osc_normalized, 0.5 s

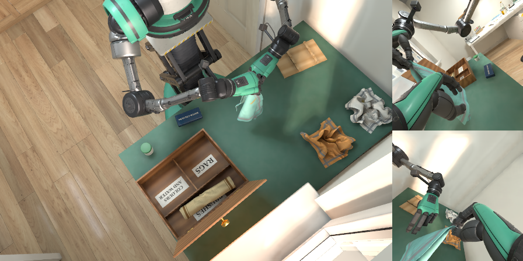R 487 13 1159, 10 33 -94, 23 91 35, 0, tips 15 39 126, 24 50 125, 8 50 126, -10 43 56, -22 42 51. L 405 84 1008, 5 -33 -94, -10 94 -34, 28, tips 15 -25 125, 24 -68 125, 6 -69 125, -10 -40 65, -22 -40 58. Base. Camera 867 -359 2203, -34 11 -93, 58 80 -12

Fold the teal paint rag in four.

[0.000, 0.000, 0.000, 0.000, 0.000, 0.000, 1.00, 0.000, 0.000, 0.000, 0.000, 0.000, 0.000, 0.000, 0.000, 0.000, 0.000, 0.000, 0.000, 0.000, 0.000, 0.000, -0.155, 0.068, 0.021, 0.002, -0.002, 0.172, 0.27, 0.001, 0.022, -0.003, 0.000, -0.022, 0.000, 0.000, -0.022, 0.001, 0.000, 0.000, 0.008, 0.006, 0.007, 0.007, 0.000, 0.000, 0.000]
